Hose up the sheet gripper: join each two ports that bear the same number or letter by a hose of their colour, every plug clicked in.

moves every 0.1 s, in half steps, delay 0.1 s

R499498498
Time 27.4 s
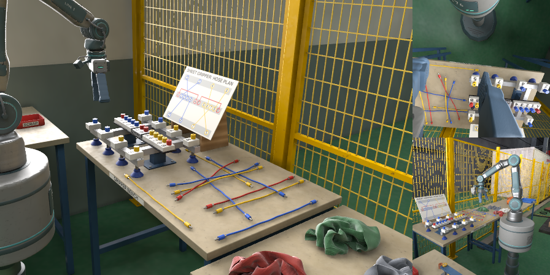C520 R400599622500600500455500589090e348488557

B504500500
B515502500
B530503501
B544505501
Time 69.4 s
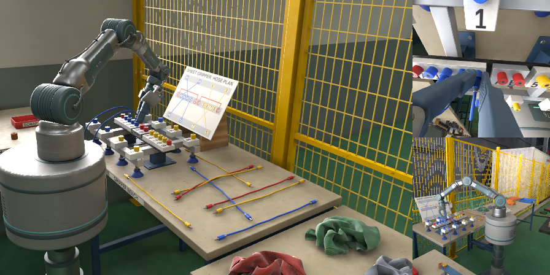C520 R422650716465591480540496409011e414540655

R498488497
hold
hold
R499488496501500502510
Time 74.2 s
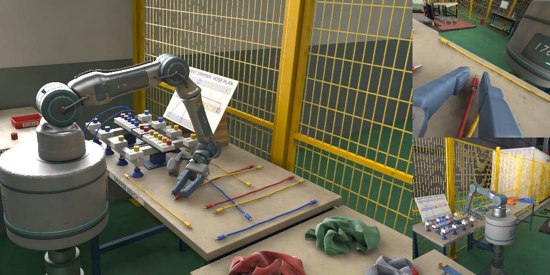C520 R474678592452541422415500552024e467566620

R498508501
hold
hold
R498502494
R497500490503500500495
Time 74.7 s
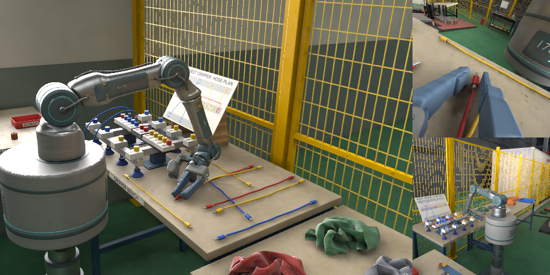C520 R474679592453540422415500552024e467568620

R499500488
R497500490500500500500
hold
hold
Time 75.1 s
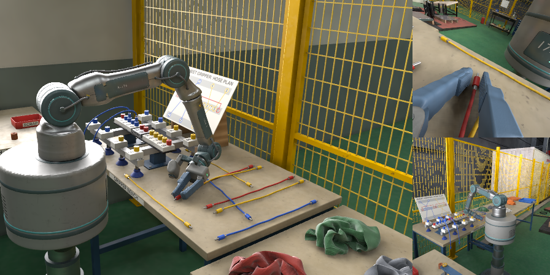C520 R474679591452541422415499552019e467568620

R496500495500500500481
hold
hold
hold
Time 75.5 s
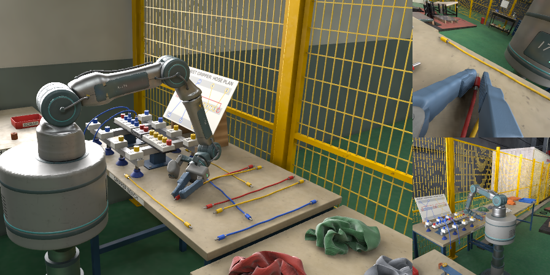C520 R474679591452541422415500552012e467568620

R499494498
R500486500
R502470503
R503454508
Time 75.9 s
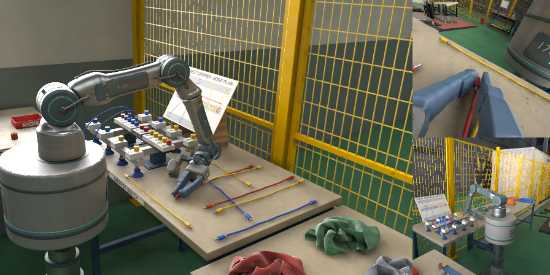C520 R474678591452541422415500552011e467567619

R503456508
R502474506
hold
hold
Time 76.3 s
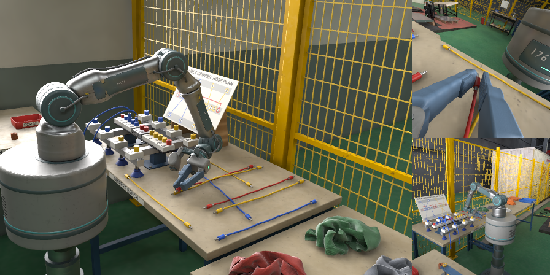C520 R475671592453541422415500552011e466561619

hold
hold
hold
hold
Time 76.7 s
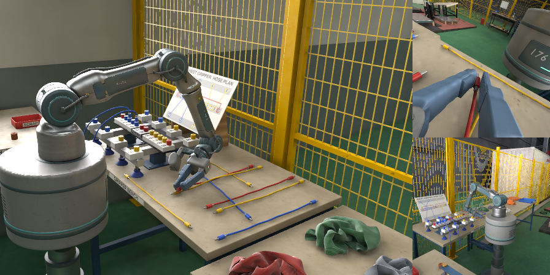C520 R475671592452541422415500552011e466561619

R497500500
hold
hold
hold
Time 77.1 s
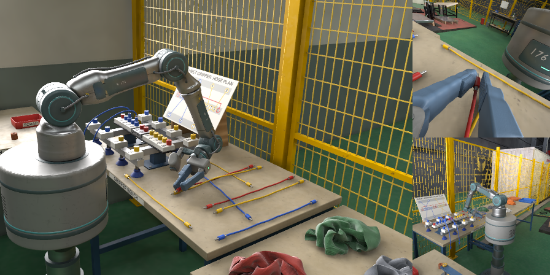C520 R475671592452541422415500552011e466562619

R500458503
R501416504503498498500
R505382514508496494500
R505372521511494495500
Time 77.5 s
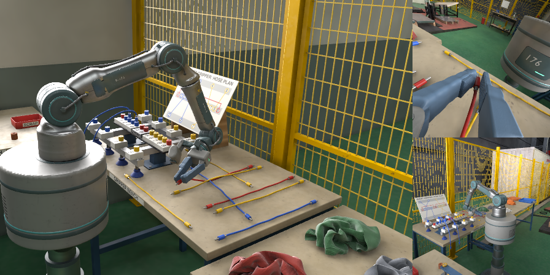C520 R475661593454543422414500551011e464555619

R508366531513492493500
R507366537514488492500
R505366541516482491500
R503368542519478492500
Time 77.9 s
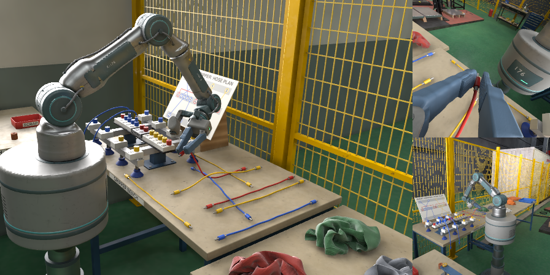C520 R477635600462553424410500544011e451531616

R502370543520476490500
R502372543523472491500
R498372546524468492500
R495370545525466494500
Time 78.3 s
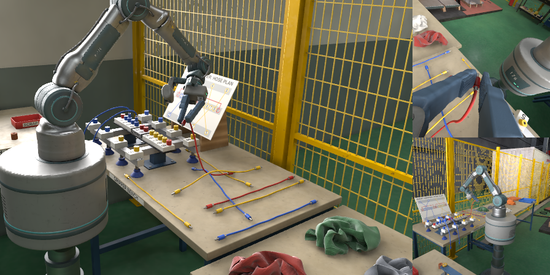C520 R478609609480567428404500527011e432511611

R491372546526462496500
R485374548530458498500
R473378551533452498500
R459382552537450500500
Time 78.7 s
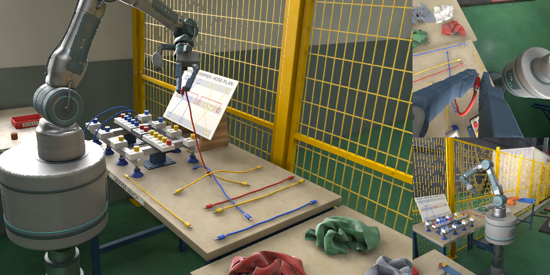C520 R476584619501580441400500499011e412496601

R434398552542450507500
R413416553547452513500
R393434553550454521500
R380444552549454524500
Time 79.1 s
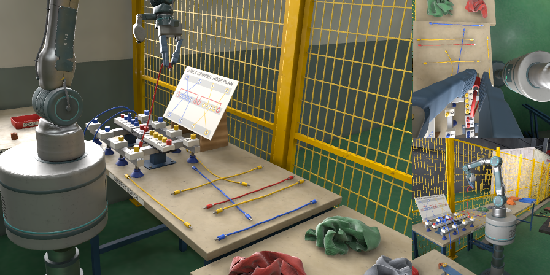C520 R462564630513594469407501464011e391488584

R373452549547452528500
R366458547542448531500
R364464544538446536500
R363470546531442537500
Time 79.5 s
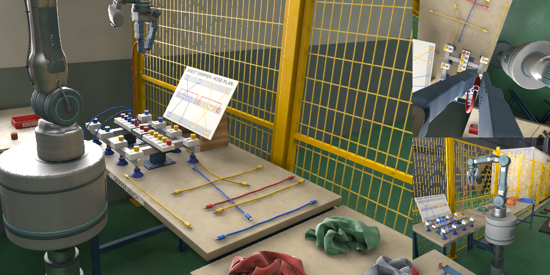C520 R436555640499600501425500434011e376487569

R366480554523434532500
R371490563516428526500
R379502575508424519500
R387510583503422510500
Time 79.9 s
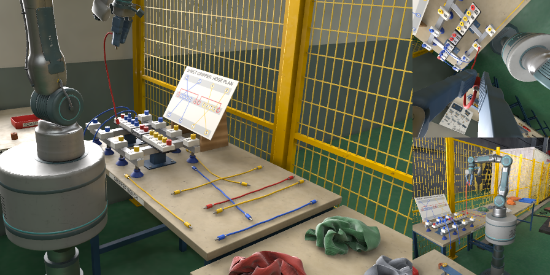C520 R410551651478597509463500407011e374488564

R395518590502422506500
R401522591501426504500
R412524583500438503500
R427522567500452500500
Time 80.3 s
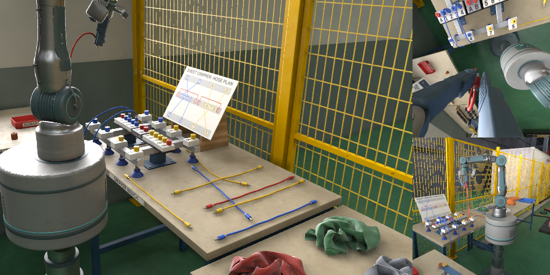C520 R391554666474596497510500400011e381487577

R456514539501472502500
hold
hold
hold
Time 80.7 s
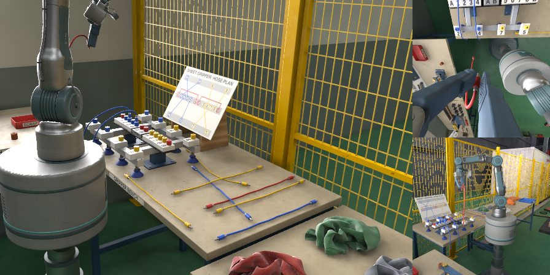C520 R381557676475596491533500406011e382488587

hold
R497500500
hold
hold
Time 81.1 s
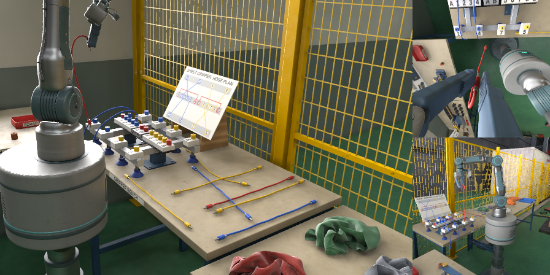C520 R381557676474596491532500405011e382488588

hold
hold
hold
hold
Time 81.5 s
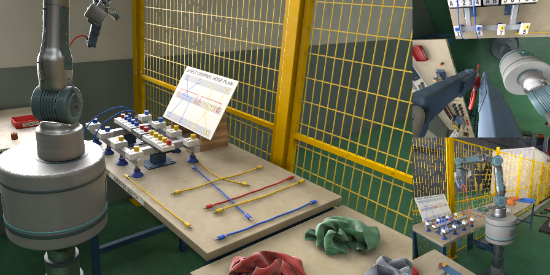C520 R381557675474596491532500405011e382488588

R496540495495500504500
R496584495490500510500
R496622498488500514500
R501632502489502515500
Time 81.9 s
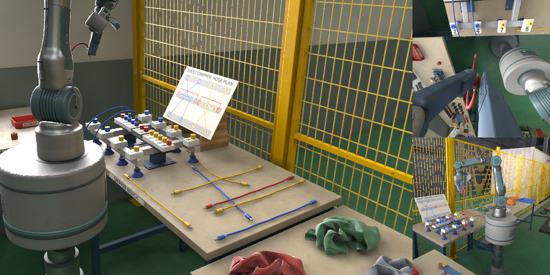C520 R381565675472595488532498405011e383489591

R506638505489502515500
R518636512489504513500
R535628524493502510500
R556618536497502507500
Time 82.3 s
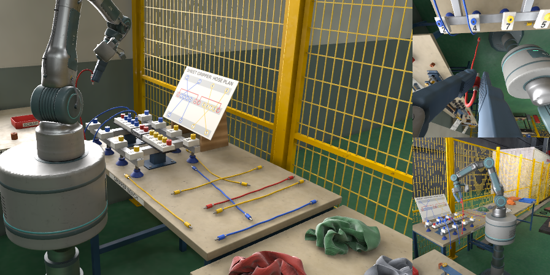C520 R383597678461590479531492405011e388493607

R578600547503500500500
R596586554507500493500
R605574560509500489500
R608570561509500489500
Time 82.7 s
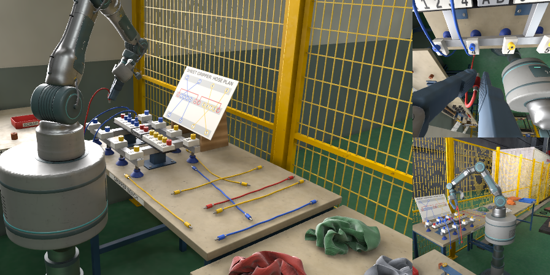C520 R400617688460590480532493405011e398504625

R610568561507498490500
R608568558505498494500
R591564548503498498500
R570558536
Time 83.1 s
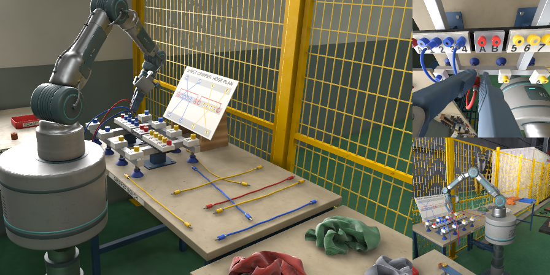C520 R421632701464592482532495406011e410517638

R542546521
R521534509502500499500
R507518503
R502504499
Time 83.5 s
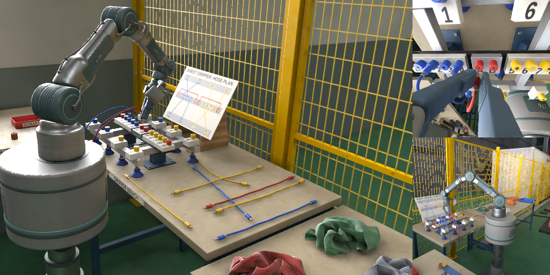C520 R429642705464592483533495406011e417528645

R500496497502500499500
hold
hold
R502506499
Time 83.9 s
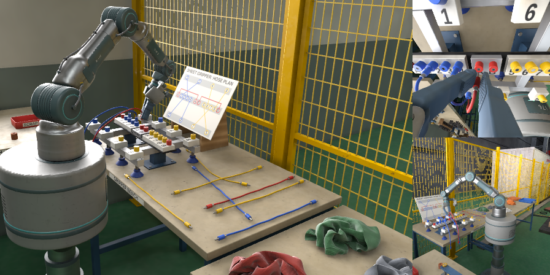C520 R429642705464592483533495406011e417528645

R502514499
R500516497
R500510497
R499508496
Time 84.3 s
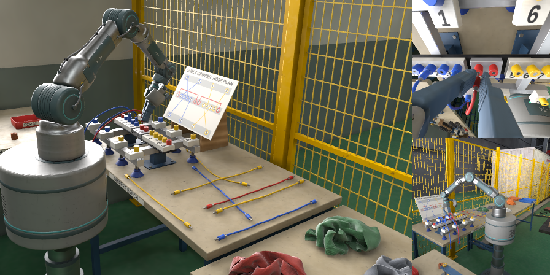C520 R430645705464592483533495406011e418530646

R499508496
R498508497
R499510498
hold
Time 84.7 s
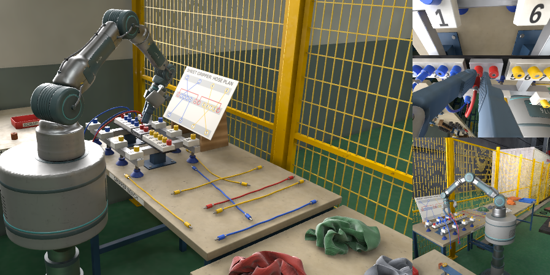C520 R429646705464592483533496406011e418531647

R500504497
hold
hold
hold
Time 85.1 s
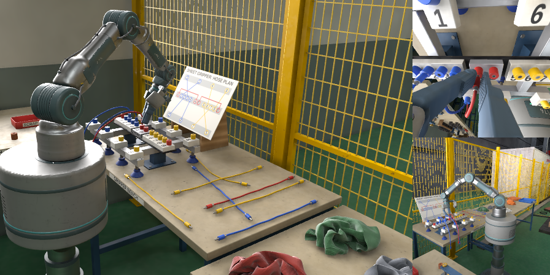C520 R429647705464592483533495406011e418531647

hold
R499504498
R499510498
R499516498
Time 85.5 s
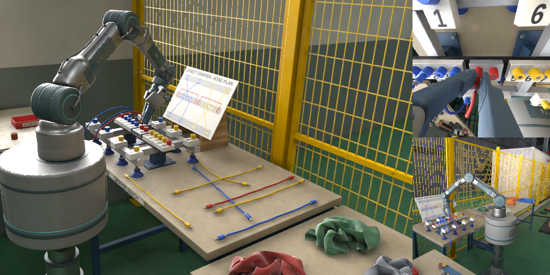C520 R429647705464592483533495406011e418531647

R499520498
R499524498
R499526498
R499522498
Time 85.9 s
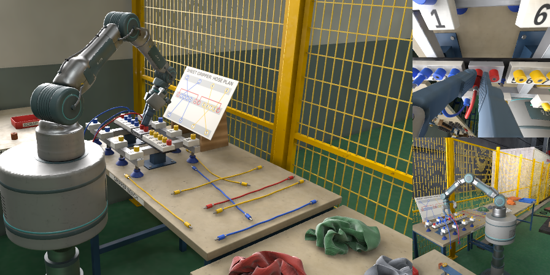C520 R430649705463591483533496406011e419533648

hold
hold
R499520498
R499512498
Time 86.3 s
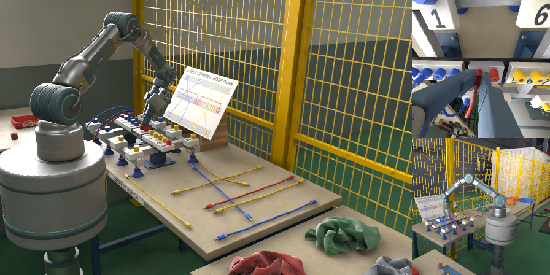C520 R430649705463591483533496406011e419533648

R499502498
R499496498
R499492498
hold
